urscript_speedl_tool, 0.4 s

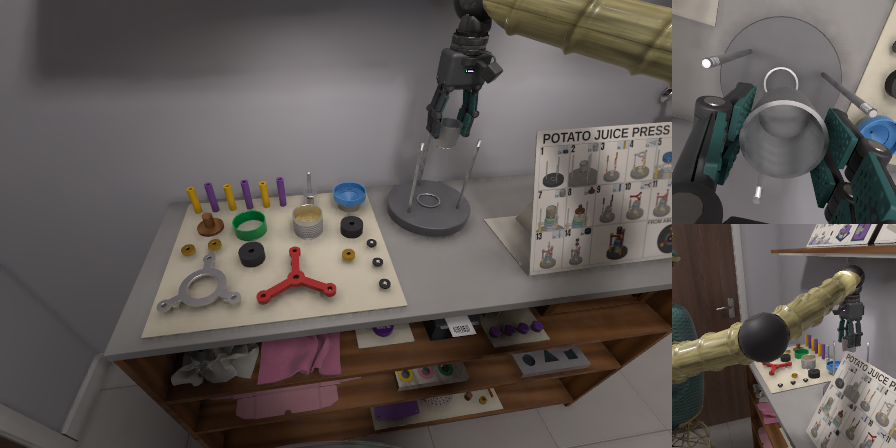R 246 281 646, 0 100 -2, -99 0 -13, 54. Base. Head -3 41. Camera 525, 0 66 75, 100 0 0

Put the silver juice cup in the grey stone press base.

speedl(in_tool([-0.017, 0.000, 0.164, 0.00, 0.00, 0.00]), a=5)
rq_move(152)
set_base([0.000, 0.000, -0.002])
set_head([0.00, 0.00])
